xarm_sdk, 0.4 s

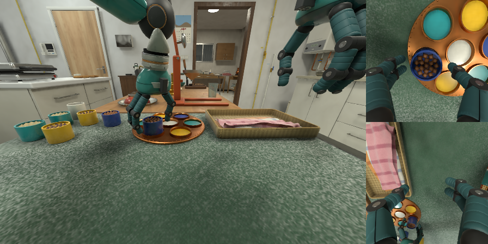R 424 -217 168, 0 0 -100, -100 -1 0, 71, tips 0 -45 145, 12 44 146, -12 44 147. L 526 85 47, 16 15 -98, 70 -72 1, 83, tips 0 51 145, 12 -50 146, -12 -50 147. Base. Head 0 22. Camera 190 0 182, 93 0 -38, 0 -100 0
right.set_servo_cartesian([423.9, -217.2, 167.9, -179.8, -0.2, -89.7])
right.set_gripper_position(481)
right.move_thumb(0.0, -44.8, 145.4)
right.move_index(11.5, 43.6, 146.4)
right.move_middle(-11.5, 43.7, 146.5)
left.set_servo_cartesian([526.0, 85.2, 47.3, 179.6, -12.8, 44.3])
left.set_gripper_position(562)
left.move_thumb(0.0, 50.8, 145.4)
left.move_index(11.5, -49.7, 146.2)
left.move_middle(-11.5, -49.6, 146.8)
base.move(0.0, 0.0, 0.0)
head.move(-0.1, 22.0)

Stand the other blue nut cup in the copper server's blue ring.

right.set_gripper_position(484)
right.move_thumb(0.0, -45.1, 145.4)
right.move_index(11.5, 43.9, 146.4)
right.move_middle(-11.5, 44.0, 146.5)
left.set_servo_cartesian([529.2, 91.4, 78.4, 179.6, -12.8, 44.3])
left.set_gripper_position(569)
left.move_thumb(0.0, 51.5, 145.2)
left.move_index(11.5, -50.6, 147.0)
left.move_middle(-11.5, -50.0, 146.8)
base.move(0.0, -0.1, 0.0)
head.move(0.0, 21.9)
